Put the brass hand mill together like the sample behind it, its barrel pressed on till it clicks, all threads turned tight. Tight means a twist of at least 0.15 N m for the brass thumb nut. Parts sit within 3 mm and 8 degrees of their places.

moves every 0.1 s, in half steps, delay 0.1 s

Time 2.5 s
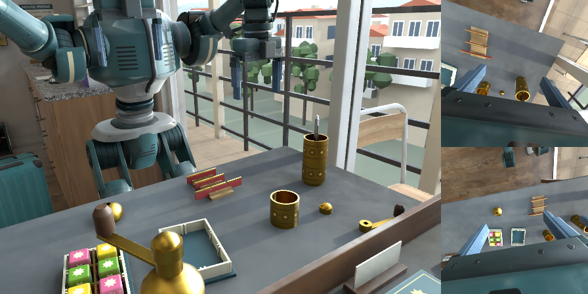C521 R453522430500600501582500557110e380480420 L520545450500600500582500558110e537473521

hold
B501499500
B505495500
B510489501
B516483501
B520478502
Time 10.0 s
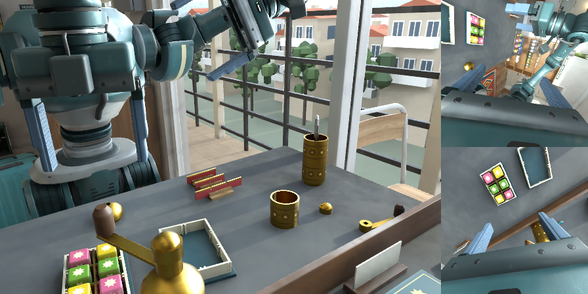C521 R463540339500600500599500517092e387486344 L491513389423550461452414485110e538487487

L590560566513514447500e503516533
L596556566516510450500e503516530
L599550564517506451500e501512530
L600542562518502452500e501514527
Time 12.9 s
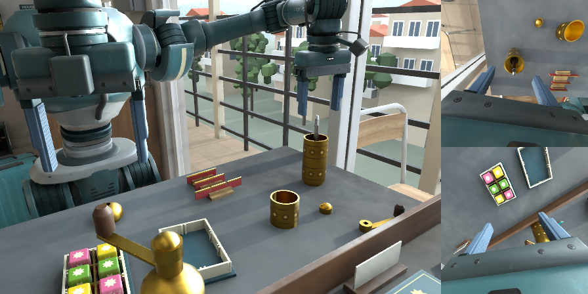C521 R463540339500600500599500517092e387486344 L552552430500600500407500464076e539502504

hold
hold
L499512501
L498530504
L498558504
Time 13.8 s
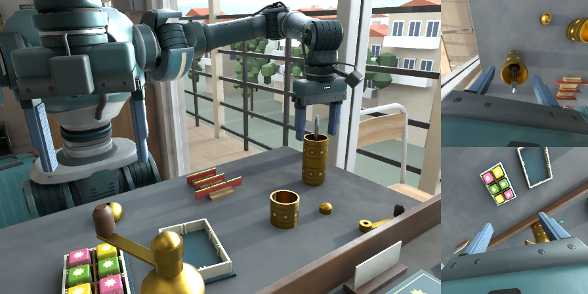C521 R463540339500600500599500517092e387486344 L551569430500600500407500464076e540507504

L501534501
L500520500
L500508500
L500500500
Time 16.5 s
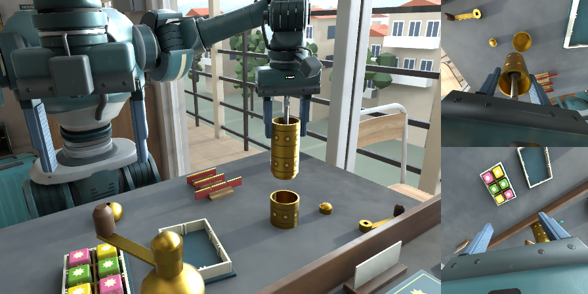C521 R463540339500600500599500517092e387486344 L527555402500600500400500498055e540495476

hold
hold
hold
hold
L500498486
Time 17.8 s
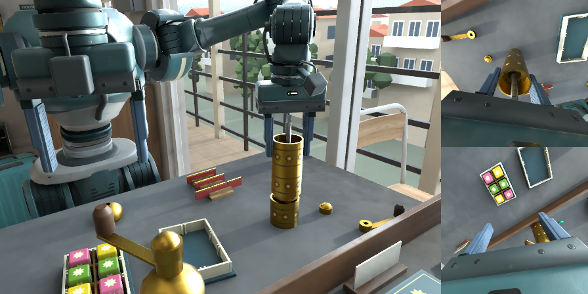C521 R463540339500600500599500517092e387486344 L527560390500600500400500498055e539496464

L499522501
hold
L501524501
L501522501503500503500
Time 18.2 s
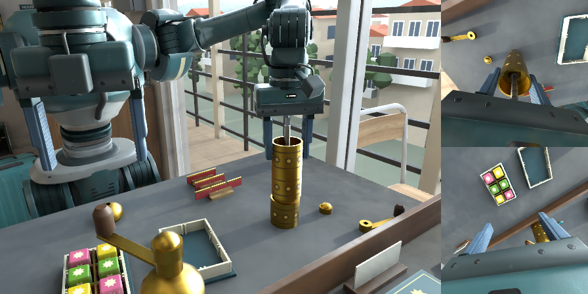C521 R462540340500600500599500517092e387486344 L527560390501600499400501498055e539497464

hold
hold
hold
L498516504
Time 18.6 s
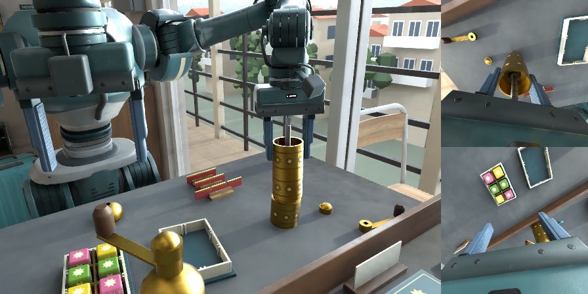C521 R462540340500600500599500517092e387486344 L527560389502600498400502498055e539497464

L498510504
L498502504
L500494503
L499490501
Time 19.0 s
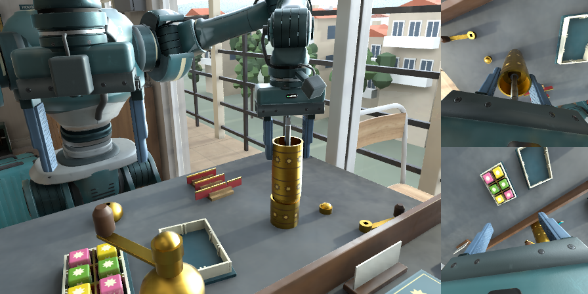C521 R463540339500600500599500517092e387486344 L527560390500600500400500498055e539497464

L499486501
hold
hold
hold
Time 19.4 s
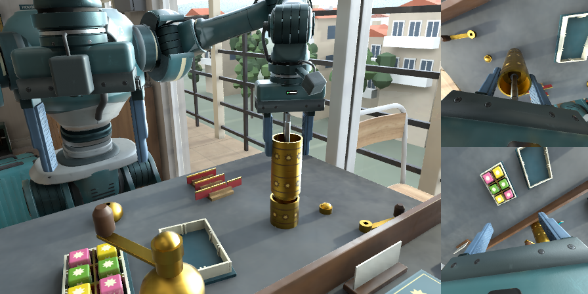C521 R463540339500600500599500517092e387486344 L527559390500600500400500498055e539496464

L498502504
L497506506
L497510503
L500514500e499498496
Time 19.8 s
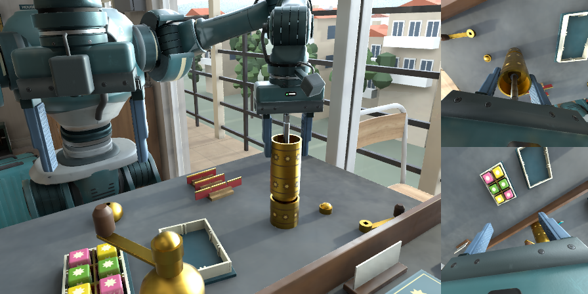C521 R463540339500600500599500517092e387486344 L526560391500600500400500498055e539497464

L500516500
L500514500
L499508501
hold
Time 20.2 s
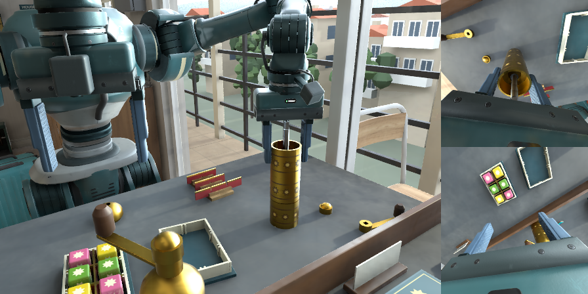C521 R463540340500600500599500517092e387486344 L526563391500600500400500498055e539497464

hold
L500512500
L499518501
L499528501
L501536501
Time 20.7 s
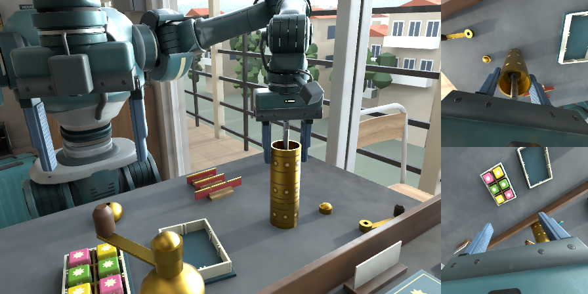C521 R462540340500600500599500517092e387486344 L526563391501600499400501498055e539497464

L501542501
L498544504
L498544504
hold
hold
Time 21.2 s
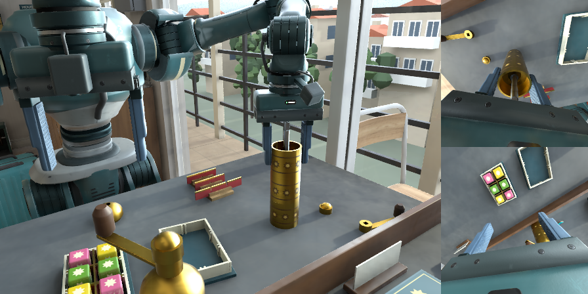C521 R462540340500600500599500517092e387486344 L526563390500600499400500498055e539497464

hold
L498536504
L498526504
L498510504
L498496504
L497484503
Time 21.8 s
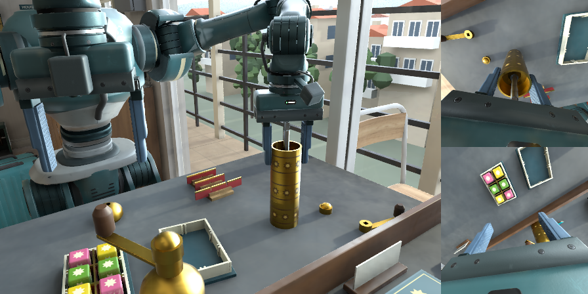C521 R463540339500600500599500517092e387486344 L526563390500600499400500498055e539497465

L499476501
hold
L500490500
hold
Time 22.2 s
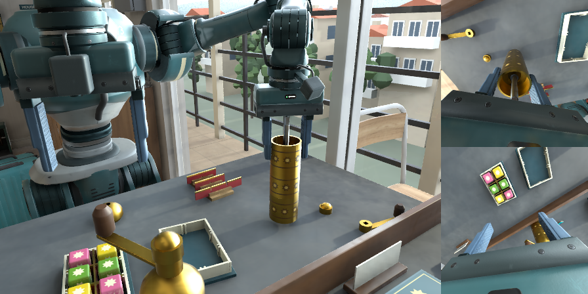C521 R463540339500600500599500517092e387486344 L526561391500600500400500498055e539496464

hold
hold
L500502500
L500508500
L500514500
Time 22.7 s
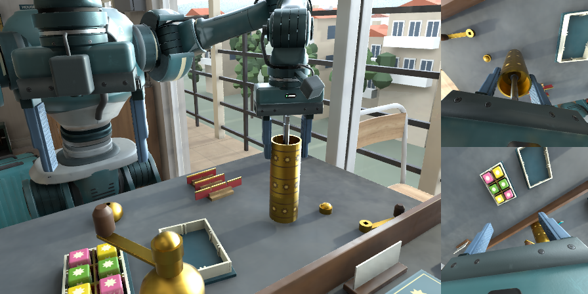C521 R463540339500600500599500517092e387486344 L526561391500600500400500498055e539497464

L500512500
hold
L499504501500500500521
hold
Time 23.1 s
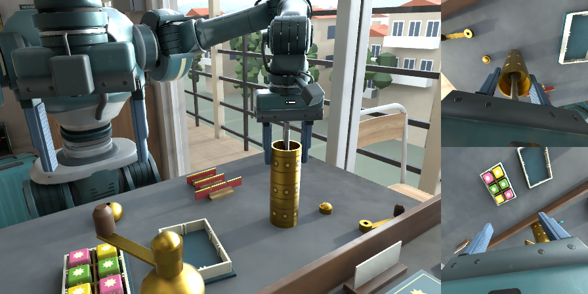C521 R463540339500600500599500517092e387486344 L526563391500600500400500498055e539497464

hold
L500504500
hold
hold
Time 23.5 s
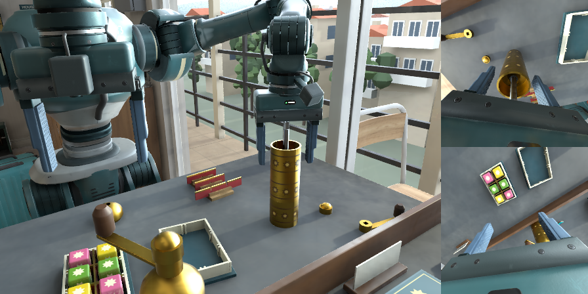C521 R463540339500600500599500517092e387486344 L526563391500600500400500498076e539497464

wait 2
L500490503
L500474500
L500444500
L499420499e490464504
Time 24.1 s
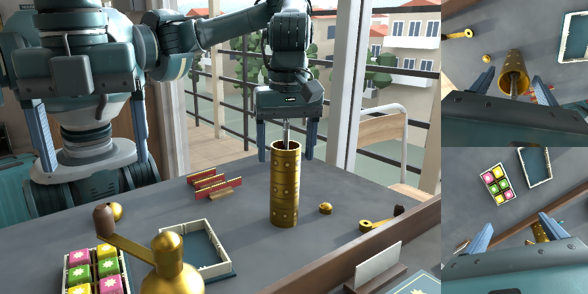C521 R463540339500600500599500517092e387486344 L526560391500600500400500498076e539495465

L493402501e486456505
L482400501e484456501
L450418503e483462497
L422442505e482464490
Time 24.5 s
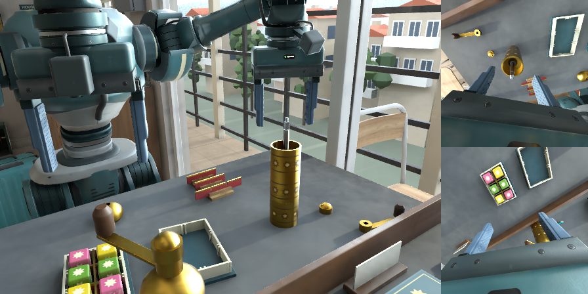C521 R463540339500600500599500517092e387486344 L524540391500600500400500498076e536487465

L401474508
L395500508
L394524510
L398538508
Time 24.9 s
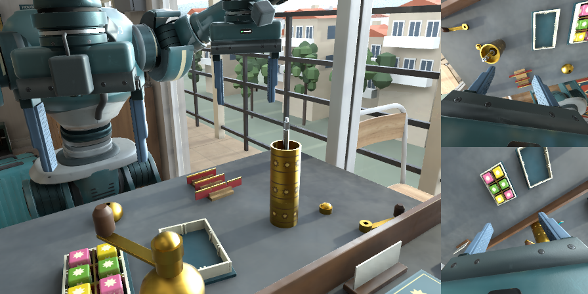C521 R463540339500600500599500517092e387486344 L503536393500600500400500498076e533482461

L404550509
L408558507e480496456
L411564507
L411564507
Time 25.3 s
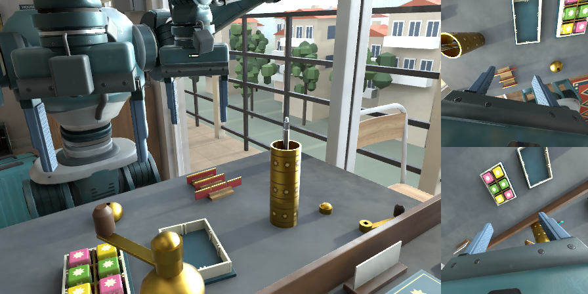C521 R463540339500600500599500517092e387486344 L483547395500600500400500498076e528482452

L411564507
L413564507
L412564509
L411564507
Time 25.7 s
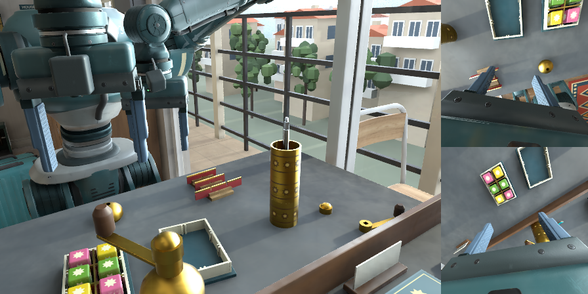C521 R463540339500600500599500517092e387486344 L465560396500600501400500498076e521484438

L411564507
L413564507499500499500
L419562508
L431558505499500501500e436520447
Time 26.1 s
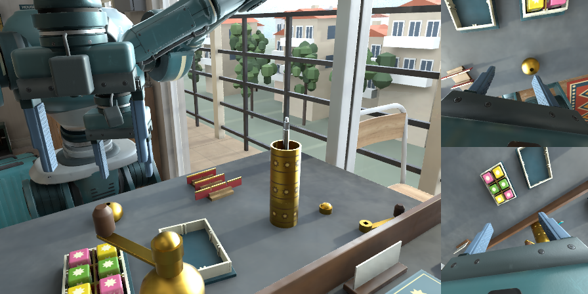C521 R463540339500600500599500517092e387486344 L446574398501600500400501498076e507488422

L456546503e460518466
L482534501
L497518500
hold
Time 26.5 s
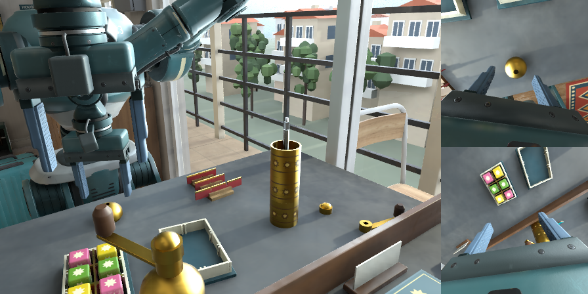C521 R463540339500600500599500517092e387486344 L439583399500600500400500498076e502492417

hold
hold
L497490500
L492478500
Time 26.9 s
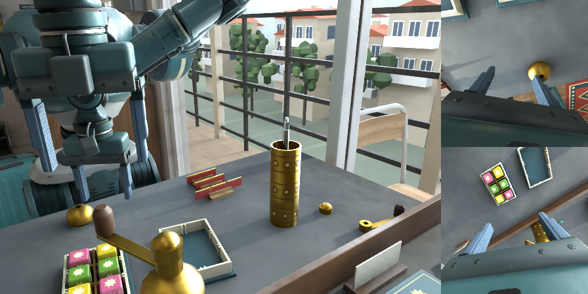C521 R463540339500600500599500517092e387486344 L439583399500600500400500498076e502491418

L469474499
L445480497
L431504497
L434532497
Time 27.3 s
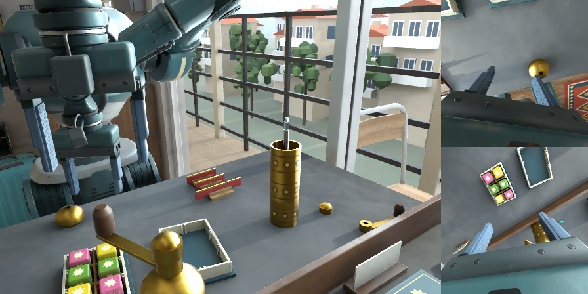C521 R463540339500600500599500517092e387486344 L431579398500600500400500498076e494490414

L458558499
L484566498
L500556500
L504540502e497528491
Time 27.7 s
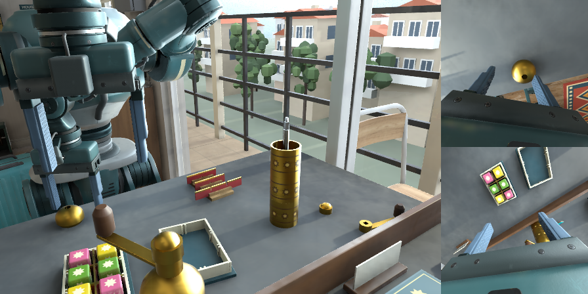C521 R463540340500600500599500517092e387486344 L423589398499600500400499498076e487497410

L506530500500500497497e496526493
hold
hold
hold
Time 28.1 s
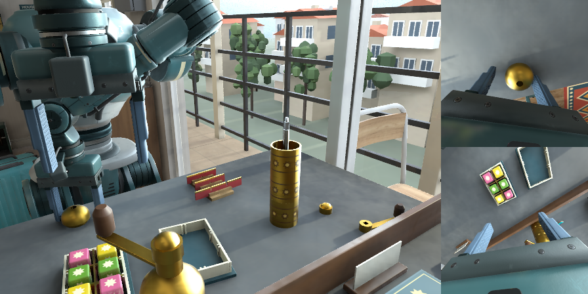C521 R463540339500600500599500517092e387486344 L423594398500600500400500498073e487500409

hold
hold
L500488500
L499476501
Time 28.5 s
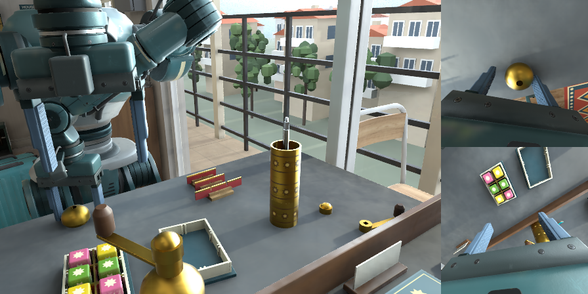C521 R463540339500600500599500517092e387486344 L423593398500600500400500498073e487500409

L496456498
L493448498
L490484498
L490532498
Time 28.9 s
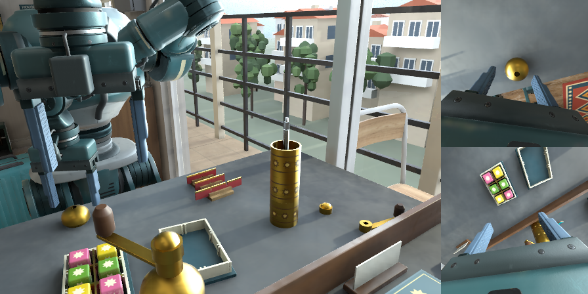C521 R463540340500600500599500517092e387486344 L422585398500600500400500498073e488496410

L493548498
L497536500e495532491
L500518500e502522496
L500506500e501510499
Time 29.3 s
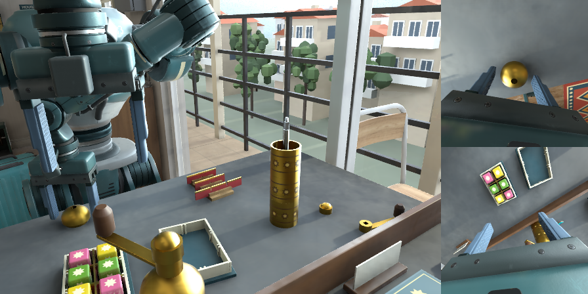C521 R463540339500600500599500517092e387486344 L421593398500600500400500498073e486502408

hold
hold
L500500500500500500468
hold
hold
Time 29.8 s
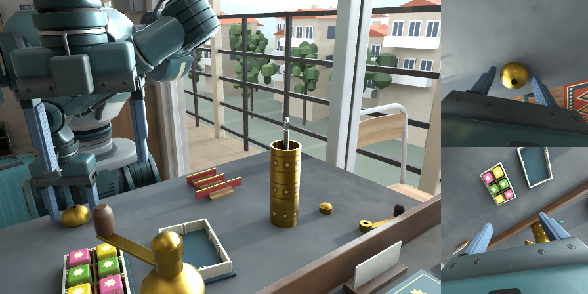C521 R463540339500600500599500517092e387486344 L421593398500600500400500498063e486502408

hold
hold
hold
L500492500
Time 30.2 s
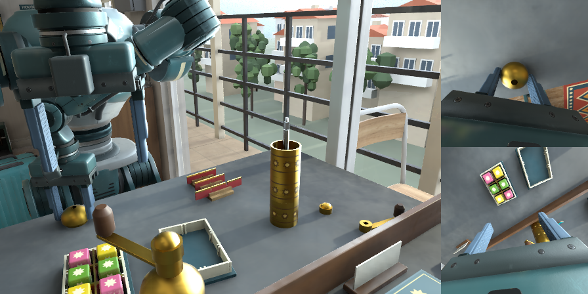C521 R463540339500600500599500517092e387486344 L421593398500600500400500498054e486502408

L500480500
L510458499500498500500
L524434499500494500500
L544422500500488500500
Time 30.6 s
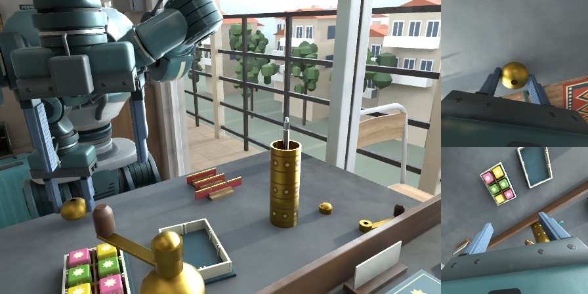C521 R463540339500600500599500517092e387486344 L423585398500600500400500496054e490497410

L569424501500482500500
L588434500500478500500
L595440498500476500500
L595442498501474499500
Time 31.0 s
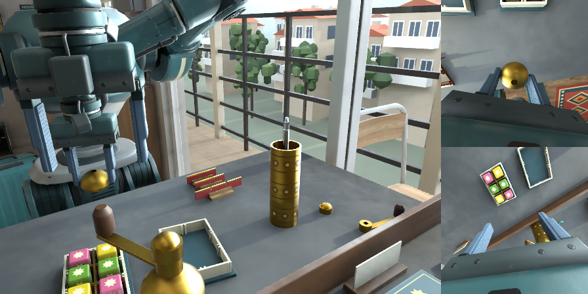C521 R463540339500600500599500517092e387486344 L440570397500600499402499482054e506489422

L595442498501474499500
L596442500501476499500
L598442499501476499500
L596442500500474500500
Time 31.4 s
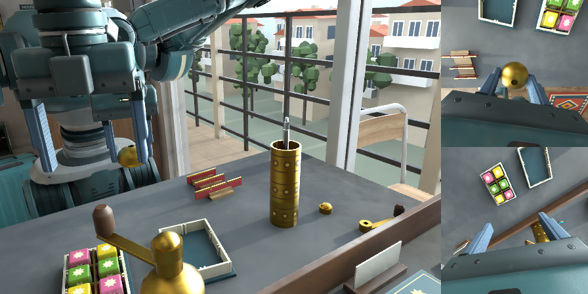C521 R463540339500600500599500517092e387486344 L460558397500600500407500464054e521484437

L595442498500474500500
L596442497501474499500
L598444499501476499500
L600450499501474499500
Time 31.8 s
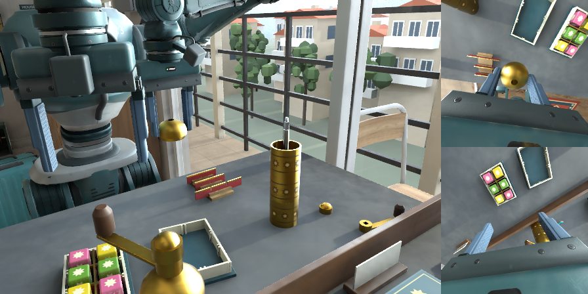C521 R463540339500600500599500517092e387486344 L480546397500600500415500448054e529482453

L602456500500474500500
L606464499500474500500e518500554
L608470497500474500500
L606480499501476499500
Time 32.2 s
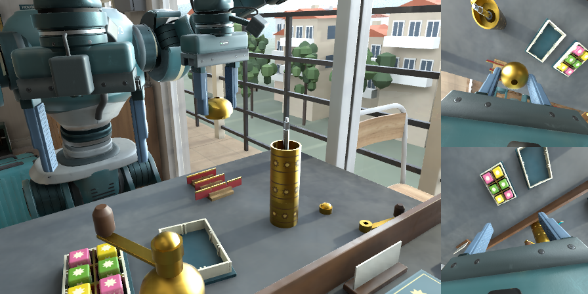C521 R463540339500600500599500517092e387486344 L502538396499600500426499432054e534483465

L600488499500476497500
L584494498500480497500
L557498499500488500500
L531500501500494500500
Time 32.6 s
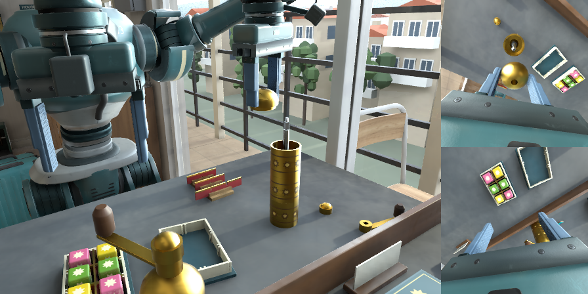C521 R463540339500600500599500517092e387486344 L519536396499600500436500423054e536486469

L514500500
hold
L499500499
hold
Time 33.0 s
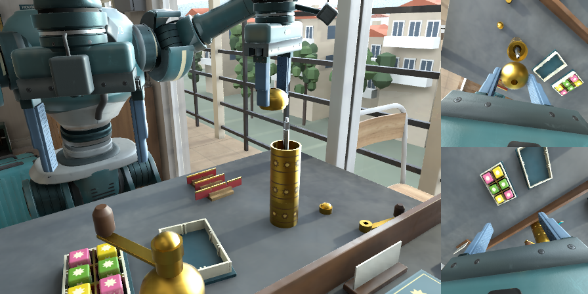C521 R463540339500600500599500517092e387486344 L521536396500600500437500422054e536486470

hold
L509500492
L519502485
L526506478
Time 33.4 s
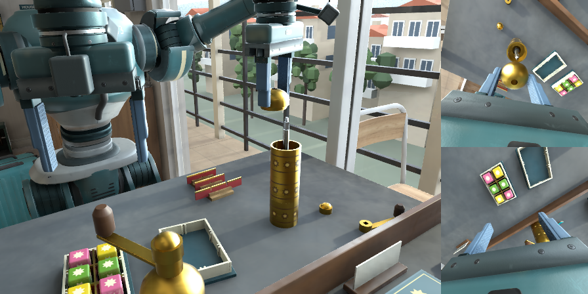C521 R463540339500600500599500517092e387486344 L523536395500600500437500422054e536486468

L526512478
L519516485
L506520495
L501524499
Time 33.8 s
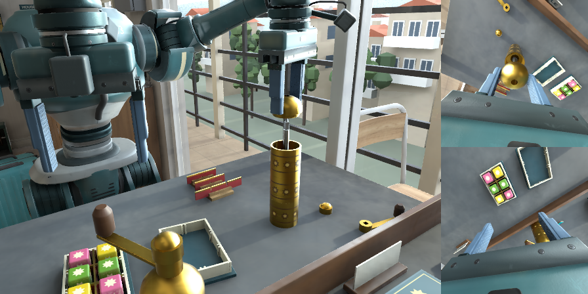C521 R463540339500600500599500517092e387486344 L526540391500600500437500422054e537488466

L500530500
L500532500
L499528501
hold
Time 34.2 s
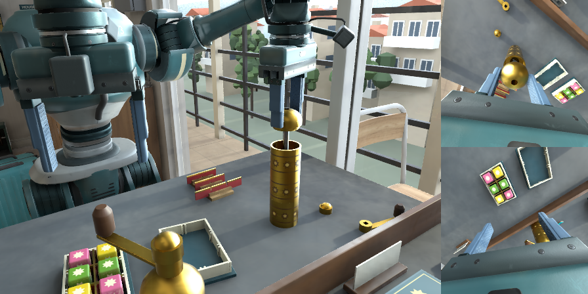C521 R463540339500600500599500517092e387486344 L526546391500600500437500422054e538490466

L499506501
hold
L500500500
L500500500
L500510500
L499524501e500502500
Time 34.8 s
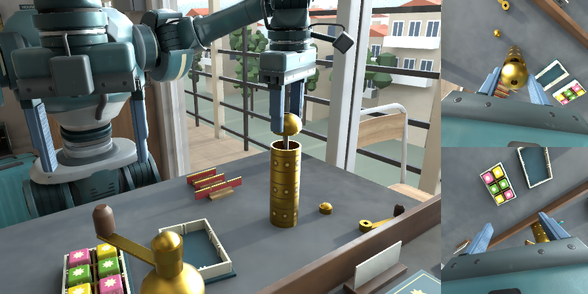C521 R463540339500600500599500517092e387486344 L526546391500600500437500422054e538491466

L499532501
L500530500
L500526500
L500520500500500500520
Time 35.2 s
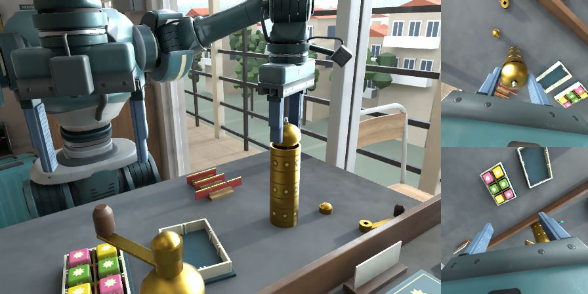C521 R463540339500600500599500517092e387486344 L526553391500600500437500422054e538493466

L500512500
hold
hold
hold
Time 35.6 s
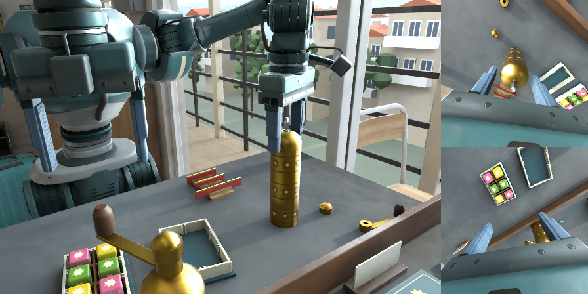C521 R463540339500600500599500517092e387486344 L526555391500600500437500422074e538493465

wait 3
L500486500
L500468500
L501438499500502500500
L510420496500508500500
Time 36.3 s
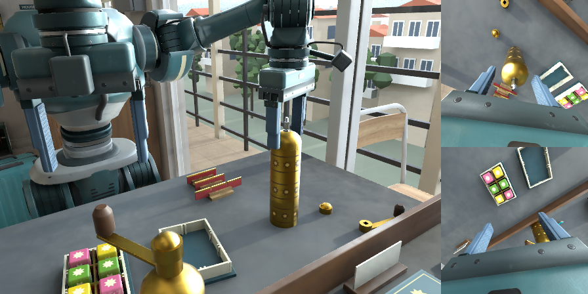C521 R463540339500600500599500517092e387486344 L526551391500600500437500422074e538491466

L537424490500534500500
L564446483500560500500
L577480480500576500500
L577510480500582500500e501516477
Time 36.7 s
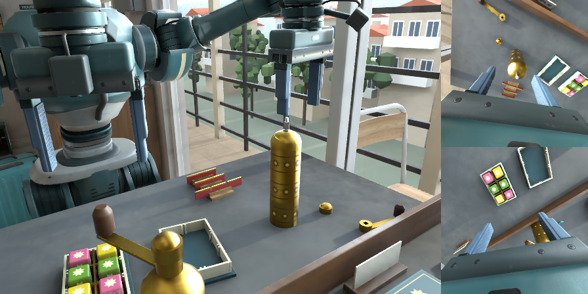C521 R463540339500600500599500517092e387486344 L535537389500600500417500444074e537490463

L566540482500586500500e503524477
L553560486500586500468
L544576489500586500500
L538582491500586500500
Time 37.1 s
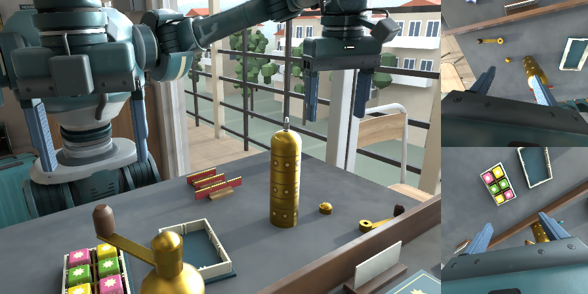C521 R463540339500600500599500517092e387486344 L548546385500600500400500501074e538496459

L536586491499586501500
L536586491499586501500
L536586491500584500500
L533586491500584500500
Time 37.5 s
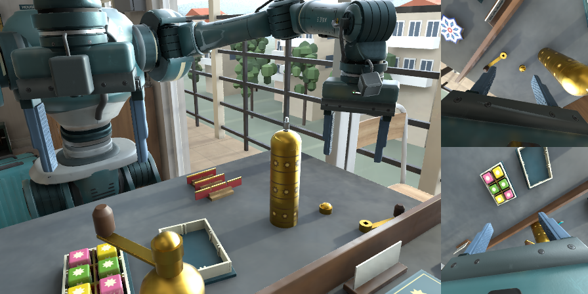C521 R463540339500600500599500517092e387486344 L556563383500600500419499558063e539506456

L533586491500580500500
L529580492499572501500
L520562495499548501500
L510542499499522499500
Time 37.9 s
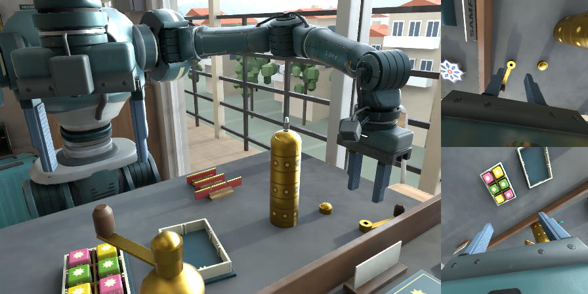C521 R463540339500600500599500517092e387486344 L562580382499600500460499591042e538516452

L501520499
L500506500500502500500
hold
hold
